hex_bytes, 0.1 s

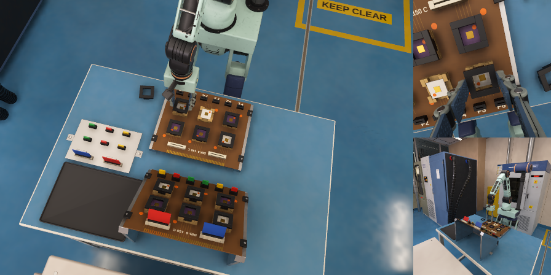R -15 992 560, 0 100 -1, -98 0 22, 51. Base. Camera 1918, 7 91 40, 100 -7 0

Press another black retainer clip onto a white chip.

800800800800800800B24800800800
